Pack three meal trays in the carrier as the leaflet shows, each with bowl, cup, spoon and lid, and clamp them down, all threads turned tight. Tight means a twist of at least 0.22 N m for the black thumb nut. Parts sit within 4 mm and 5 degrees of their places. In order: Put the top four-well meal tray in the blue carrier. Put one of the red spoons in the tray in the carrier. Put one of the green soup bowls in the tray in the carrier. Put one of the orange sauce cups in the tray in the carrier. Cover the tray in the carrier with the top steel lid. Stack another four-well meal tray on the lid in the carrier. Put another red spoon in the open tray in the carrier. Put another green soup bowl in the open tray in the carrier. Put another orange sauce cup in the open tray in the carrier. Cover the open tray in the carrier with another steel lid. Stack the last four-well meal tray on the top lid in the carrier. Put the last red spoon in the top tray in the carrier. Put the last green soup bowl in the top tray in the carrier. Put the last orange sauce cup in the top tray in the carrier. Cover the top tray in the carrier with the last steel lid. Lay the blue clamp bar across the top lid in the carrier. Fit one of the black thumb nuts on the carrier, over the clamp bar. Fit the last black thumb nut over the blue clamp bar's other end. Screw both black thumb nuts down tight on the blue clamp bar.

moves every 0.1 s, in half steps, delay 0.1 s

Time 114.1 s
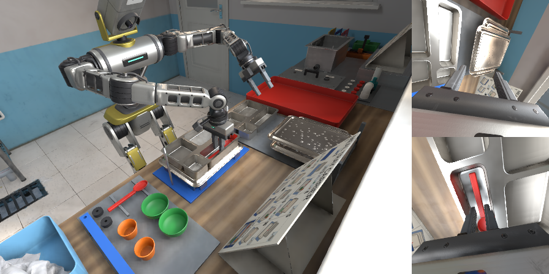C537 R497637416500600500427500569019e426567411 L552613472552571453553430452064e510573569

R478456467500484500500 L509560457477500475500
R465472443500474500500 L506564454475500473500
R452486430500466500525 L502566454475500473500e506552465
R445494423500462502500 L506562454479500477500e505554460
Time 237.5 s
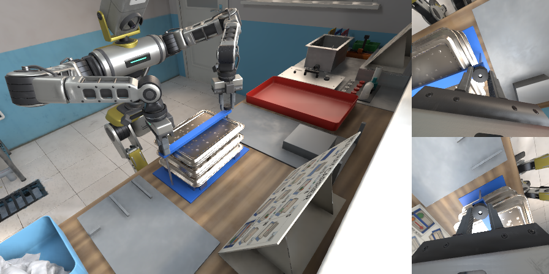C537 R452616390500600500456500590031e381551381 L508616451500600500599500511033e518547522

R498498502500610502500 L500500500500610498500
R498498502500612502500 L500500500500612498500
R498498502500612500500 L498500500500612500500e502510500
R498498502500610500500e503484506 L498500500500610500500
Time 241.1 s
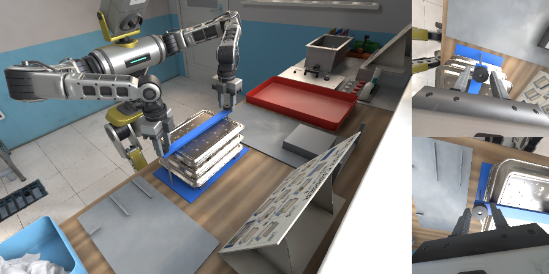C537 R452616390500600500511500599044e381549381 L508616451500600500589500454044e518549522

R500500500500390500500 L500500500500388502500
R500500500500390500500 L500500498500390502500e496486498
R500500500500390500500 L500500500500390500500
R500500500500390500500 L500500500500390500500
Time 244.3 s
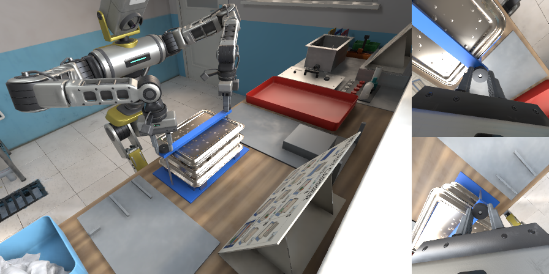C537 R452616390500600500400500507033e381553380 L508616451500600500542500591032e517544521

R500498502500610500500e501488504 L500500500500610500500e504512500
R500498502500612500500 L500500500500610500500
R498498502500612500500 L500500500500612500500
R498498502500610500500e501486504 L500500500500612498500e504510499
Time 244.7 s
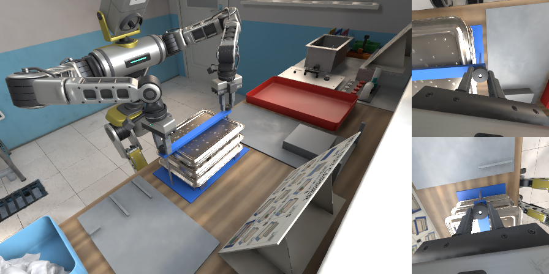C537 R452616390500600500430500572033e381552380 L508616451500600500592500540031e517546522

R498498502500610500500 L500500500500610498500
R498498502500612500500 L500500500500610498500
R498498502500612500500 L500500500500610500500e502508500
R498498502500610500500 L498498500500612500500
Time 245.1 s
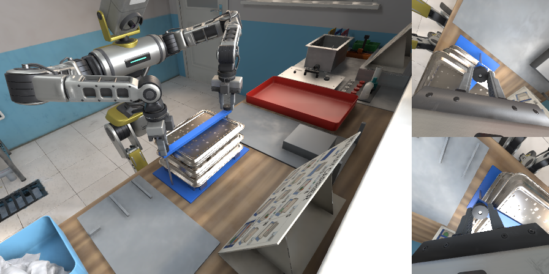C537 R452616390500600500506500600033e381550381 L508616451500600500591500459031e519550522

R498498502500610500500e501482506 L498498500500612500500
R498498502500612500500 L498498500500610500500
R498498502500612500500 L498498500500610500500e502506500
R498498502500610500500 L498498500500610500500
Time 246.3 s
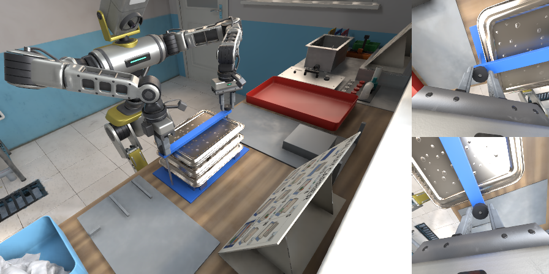C537 R452616390500600500548500412033e383540385 L508616451500600500401500486031e520556522

R500498502500524500500 L498498502500524500500
hold
hold
R500498502500498500511 L500498502500500500512
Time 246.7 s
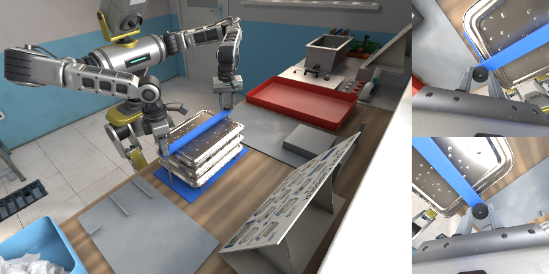C537 R452616390500600500538500408033e383539385 L508616451500600500400500497031e520556522

hold
hold
L500500500
R500500498500494500500 L500500498500492500500
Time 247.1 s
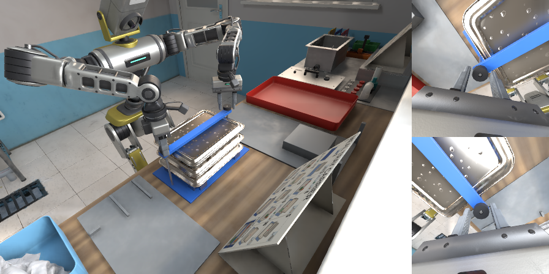C537 R452616390500600500539500408044e383539385 L508616451500600500400500497043e520556522

R500500500500458500500 L500500500500452500500
R500500500500418500500e499508496 L500500500500412500500
R498500500500400500500 L500500500500394500500
R500500498500396500500 L500500500500390500500e498490500
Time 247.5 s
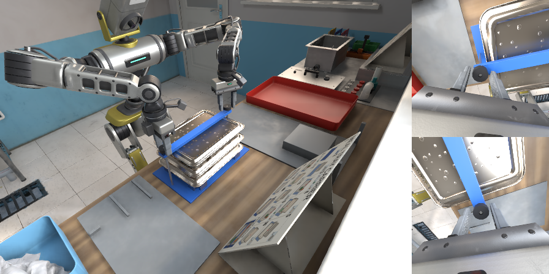C537 R452616390500600500579500438044e383541384 L508616451500600500416500445043e520555522

R500500500500396500500 L500500500500388500500
R500500500500396500500 L500500500500388500500
R500500500500396500500 L500500500500390500500e498490502
R500500500500398500500 L500500500500390500500
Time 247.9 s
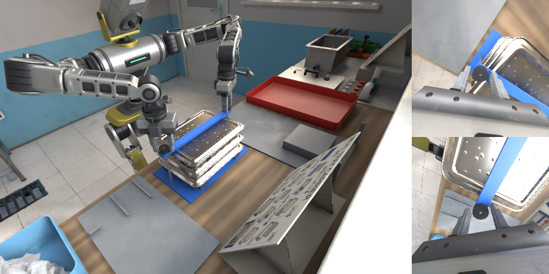C537 R452616390500600500600500502044e382544383 L508616451500600500474500403043e520554522

R500500500500398500500e498508498 L500500500500390500500e496486498
R500500500500396500500 L500500500500390500500
R500498500500396500500 L500500500500388500500
R500500500500396500500 L500500500500388500500e496486498
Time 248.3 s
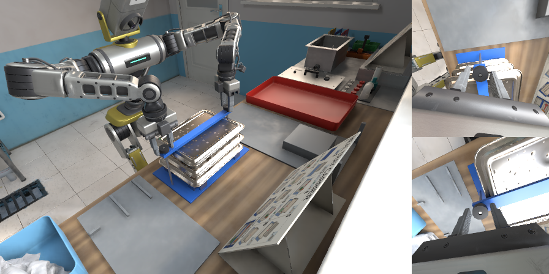C537 R452615390500600500562500578044e382547382 L508616451500600500563500422043e519551522

R500502500500396500500 L500500500500390500500
R500500500500398500500 L500500500500390500500
R500500500500398500500e498508498 L500502500500390502500e496488498
R500500500500396500500 L500500500500390500500
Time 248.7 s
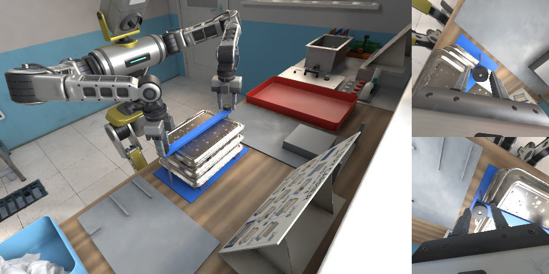C537 R452616390500600500490500599044e381550381 L508616451500600500600500494043e518548521

R500500500502396500500 L500498500500390500500
R500500500502396500500 L500500500500388500500e496488500
R500500500500398500500 L500500500500388500500
R500500500500398500500e498504500 L500498500498390500500e494484499
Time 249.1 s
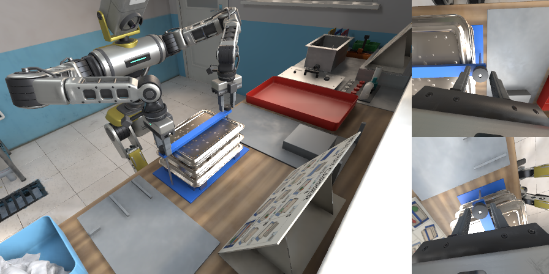C537 R452616390500600500429500571044e381552380 L508616451500600500578500562043e517546521

R500500500500396500500 L500500500500390500500
R500500500500396500500 L500500500500390500500
R500500500500396500500 L500500500500390500500e494484497
R500500500500396500500 L500500500500390500500
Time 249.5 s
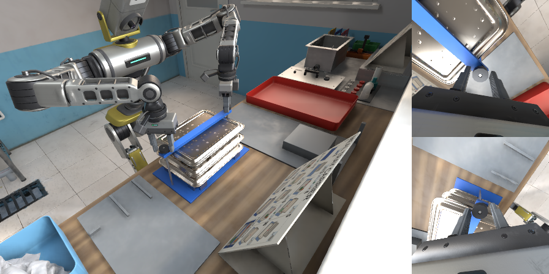C537 R452616390500600500400500491044e381554380 L508616451500600500497500600043e516542520

R500500500500396500500 L500500500500388500500e492480499
R500500500502398500500 L500500500498388500500
R500500500500398500500e500502500 L498498500498390500500e490478499
R500502500500396500500 L500500500500398500500
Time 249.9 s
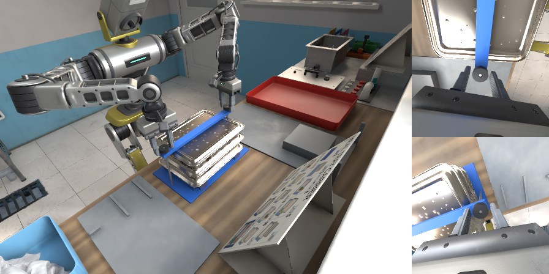C537 R452616390500600500435500424044e381555380 L508616451500600500424500565043e514538520

R500500500500396500500 L500500500500436500500
R500500500500404500500 L500500500500476500500
R500498500500440500500 L500500500
R500500500
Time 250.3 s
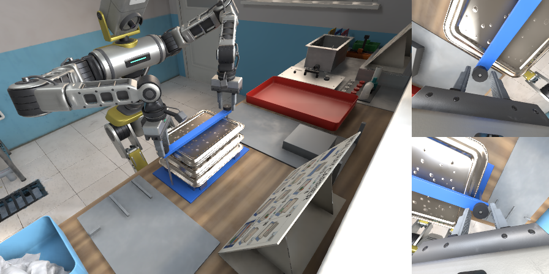C537 R452616390500600500494500400044e381557379 L508616451500600500408500540043e513537519

hold
R500500500500500500500
R500500500
R500500500500500500460 L500500500500500500460
R500500500500500500460 L500500500500500500460
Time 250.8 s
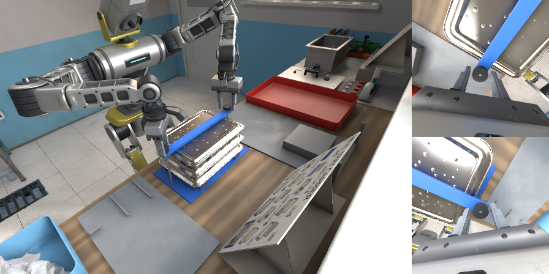C537 R452616390500600500496500400044e381557379 L508616451500600500408500540043e513537519

R500500502500500500468 L500500500500500500460
L500500500500502500490
R500500502500508500500 L500500500500508500490
R500500502500546500500e502490502 L500500500500546500490
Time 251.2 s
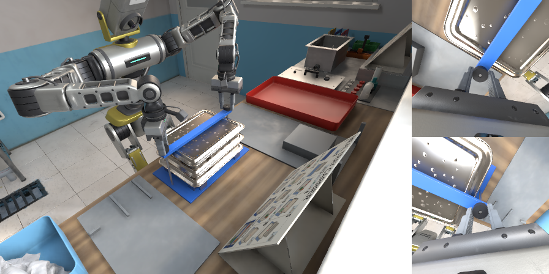C537 R452616390500600500495500400032e381557379 L508616451500600500409500541032e513537519

R500500502500588500500 L500500500500588500500e506512503
R500500502500606500500 L500500500500606500500
R500500502500610500500 L500500500500610500500
R500500500500612500500 L500500500500612500500e508516503
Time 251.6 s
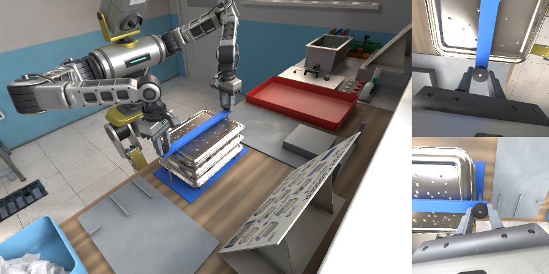C537 R452616390500600500445500417032e381555380 L508616451500600500443500582032e515540520

R500500500500612500500 L500500500500610500500
R500500500500610500500e502490502 L500500500500610500500
R500500500500610500500 L500500500500610500500
R500500500500612500500 L500500500500612500500e504512500
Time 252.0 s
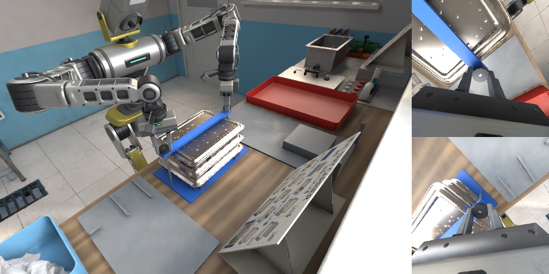C537 R452616390500600500401500485032e381554380 L508616451500600500522500598032e516544521

R500500500500612500500 L500500500500612500500
R498500500500610500500e501484504 L500500500500610498500
R498500500500610500500 L500500500500610498500
R498500500500612500500 L500500500500612500500e504510500
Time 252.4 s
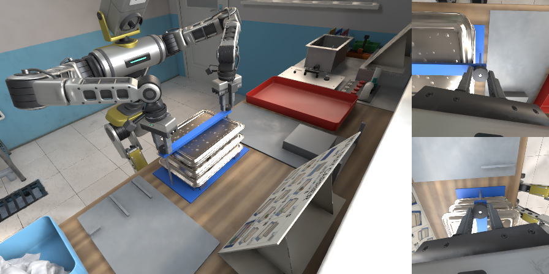C537 R452616390500600500429500571032e381551381 L508616451500600500592500540032e518548522

R498500502500612500500 L500498500500612500500
R498500502500610502500 L500498500500610498500
R498500502500610502500 L500498500500610498500e502508500
R498500502500612500500 L498498500500610500500
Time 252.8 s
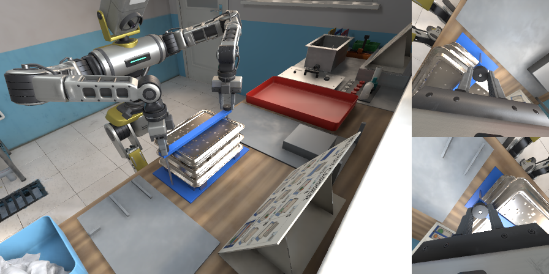C537 R452616390500600500495500600032e381549381 L508616451500600500595500469032e519550522

R498500502500612500500 L498498500500610498500
R498500502500610500500e503484506 L498498500500612500500e502508500
R498498502500610500500 L498498500500612500500
R498498502500610500500 L498498500500610500500e502506500
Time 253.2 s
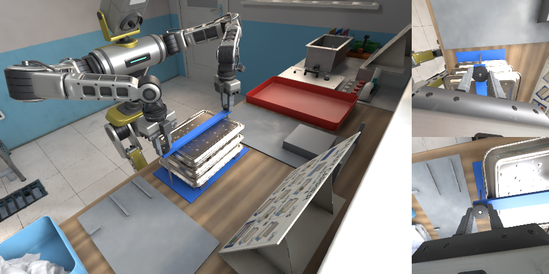C537 R452616390500600500577500563032e382546382 L508616451500600500531500405032e519552522

R498498502500610500500 L498498500500610500500
R500498502500612500500 L498498500500612500500
R500498504500612500500 L498498500500612500500e501506504
R500498502500610500500e505480509 L498498500500610500500
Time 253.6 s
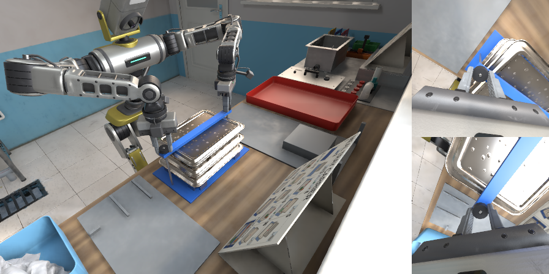C537 R452616390500600500599500485032e382544383 L508616451500600500450500413032e520554522

R500498502500610500500 L498498500500610500500
R500498502500610500500 L498498500500612500500
R500498502500604500500 L498498500500604500500e500504498
R500498502500566500500 L498498500500564500500
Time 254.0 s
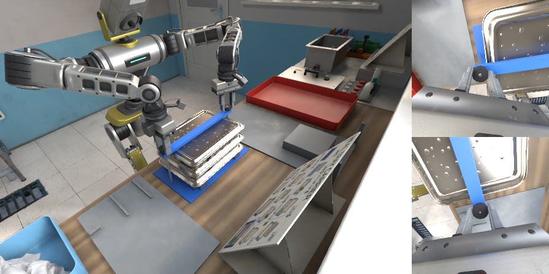C537 R452616390500600500564500423032e383540384 L508616451500600500405500468032e520556522

L500498500500524500500
hold
R500498502500500500500
hold
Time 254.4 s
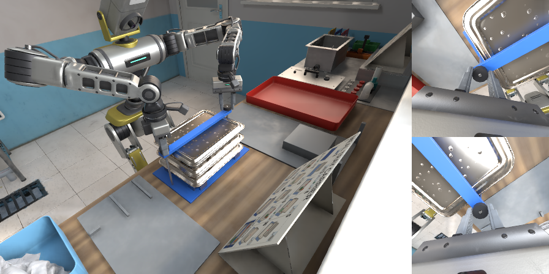C537 R452616390500600500539500408032e383539385 L508616451500600500400500497032e520556522

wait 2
R500498502500500500512 L500498500500498500511
hold
L500498500500500500500
hold
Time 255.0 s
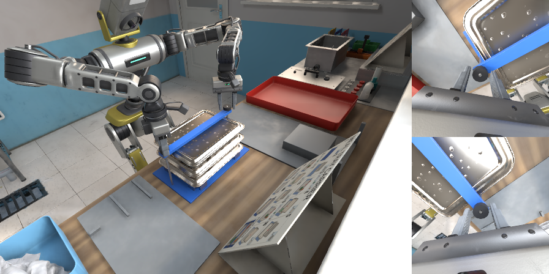C537 R452616390500600500539500408044e383539385 L508616451500600500400500496043e520556522

R500500500500474500500 L500500502500476500500
R500500500500430500500 L500500502500430500500
R500500500500400500500 L500500500500400500500e498492500
R500500498500392500500e497510496 L500500500500392500500
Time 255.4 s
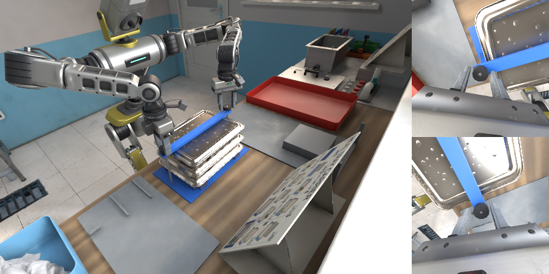C537 R452615390500600500575500434044e383542384 L508616451500600500411500454043e520555522

R500502498500390500500 L500500500500390500500
R500500500500388500500 L498500500500388500500
R500500500500388500500 L500500500500388500500e498490500
R500500500500390500500 L500500500500390500500
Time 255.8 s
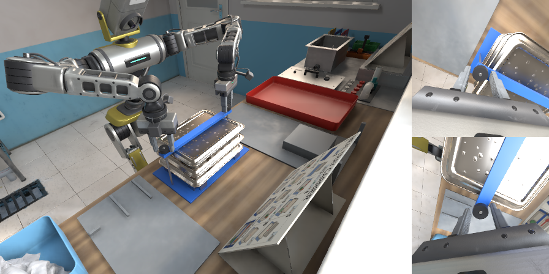C537 R452616390500600500600500501044e382544383 L508616451500600500464500407043e520554522

R500500500500390500500 L500500500500390500500e498488502
R500500500500390500500 L500500500500390500500
R500500500500390500500 L500500500500390500500
R500500500500390500500e498508498 L500500500500388500500e496488500
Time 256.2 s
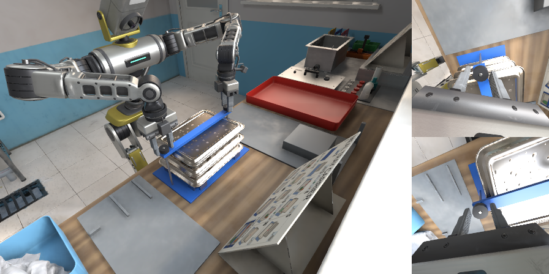C537 R452616390500600500559500581044e382548381 L508616451500600500554500416043e519552522

R500500500500388500500 L500500500500388500500
R500500500500388500500 L500500500500390500500e496486500
R500500500502390500500 L500500500498390500500
R500500500502390500500 L500500500500390500500
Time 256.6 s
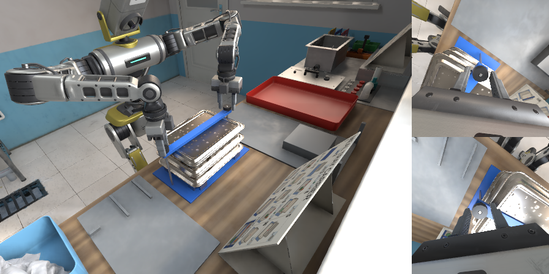C537 R452616390500600500480500598044e381550381 L508616451500600500599500483043e518549522

R500500500500390500500e498508498 L500500500500390502500e496486498
R500500500500390500500 L500500500500390500500
R500500500500388500500 L500500500500388500500
R500502500500388500500 L500500500500388500500e494484499
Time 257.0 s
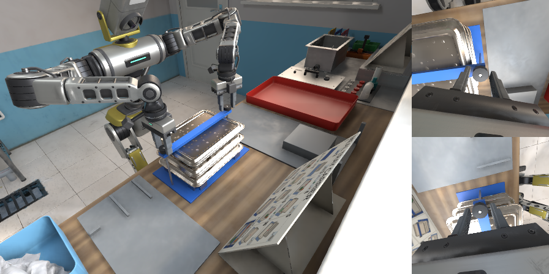C537 R452616390500600500414500551044e381553380 L508616451500600500579500562043e517546521

R500500500500390500500e498502500 L500500500498390500500
R500500500500390500500 L500500500500390500500
R500498500500390500500 L500500500500390500500
R500500500500390500500 L500500498500390500500e492480497
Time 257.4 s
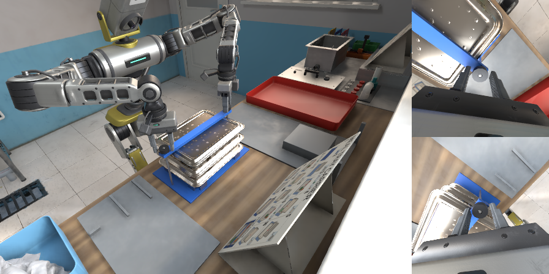C537 R452616390500600500402500481044e381553380 L508616451500600500517500598043e516544521

R500500500500390500500 L500500500500390500500
R500500500500388500500 L500498500500388500500
R500502500500388500500e500504500 L500500500498388500500e492482497
R500500500500390500500 L500500500498390500500
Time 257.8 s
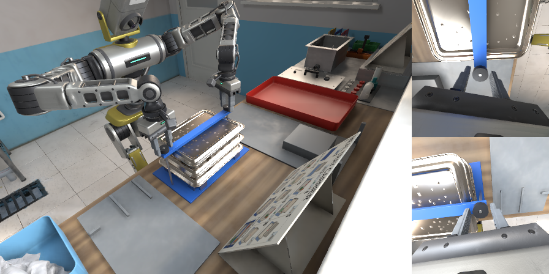C537 R452616390500600500458500409044e381556379 L508616451500600500431500572043e514539520

R500498500500414500500 L500498500500416500500
R500500500500458500500 L500500500500458500500
hold
hold
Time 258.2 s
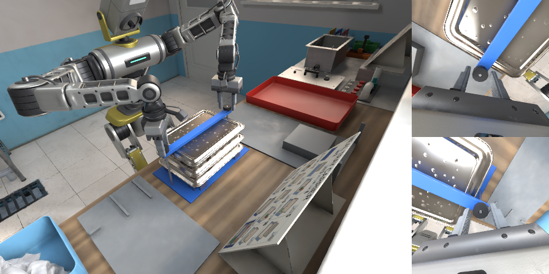C537 R452616390500600500496500400044e381557379 L508616451500600500408500540043e514538519

hold
R500500500500500502460 L500500500500500500460
R500500500500500502460 L500500500500500500460
R500500502500500500467 L500500500500500500460
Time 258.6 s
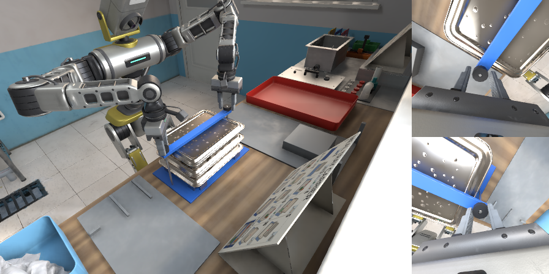C537 R452616390499600500496500400032e381557379 L508616451500600500408500540032e514538519

L500500500500500500490
R500500502500524500500 L500500500500524500490
R500500502500564500500 L500500500500564500490e504508502
R500500502500592500500 L500500500500592500500
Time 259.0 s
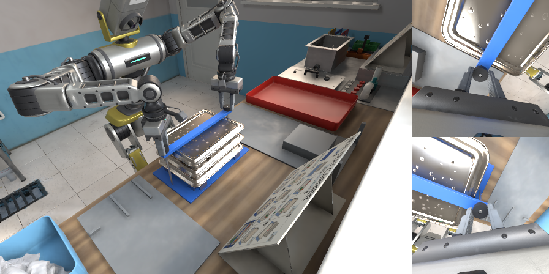C537 R452616390500600500474500403032e381556379 L508616451500600500420500559032e514538520

R500500502500602500500e500490502 L500500500500600500500
R500500502500604500500 L500500500500602500500
R500500502500604500500 L500500500502602500500e506512501
R500500500500604500500 L500500500502600500500
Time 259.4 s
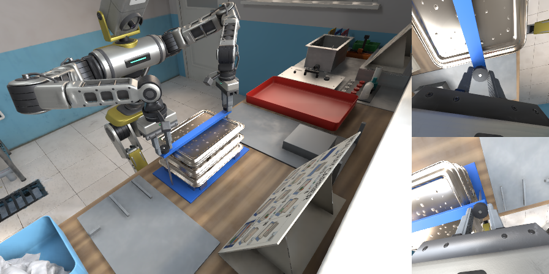C537 R452616390500600500414500448032e381555380 L508616451500600500483500598032e516542521

R500500500500604500500 L500500500500600500500
R500500500500602500500 L500500500500602500500e504512502
R500500500500602500500e500484504 L500500500500602500500
R500500500500602500500 L500500500500602500500
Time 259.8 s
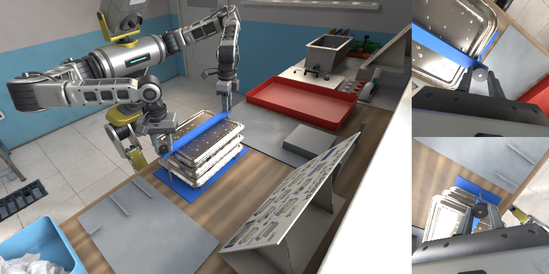C537 R452616390500600500403500523032e381553380 L508616451500600500555500583032e517545521

R500500500500602500500 L500500500500602500500
R500500500498602500500 L500500500500602498500e504510500
R498500502500604500500 L500500500500600498500
R498500502500604500500 L500500500500600498500
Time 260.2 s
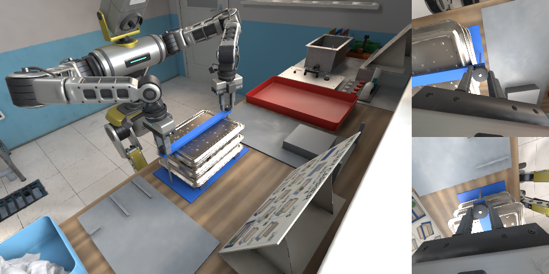C537 R452616390500600500446500584032e381551381 L508616451500600500597500522032e518548522

R498500502500602500500 L500500500500602498500e502508500
R498500502500602500500 L500500500500602498500
R498500502500602502500e503486504 L500500500500602498500
R498498502500602502500 L498498500500602500500
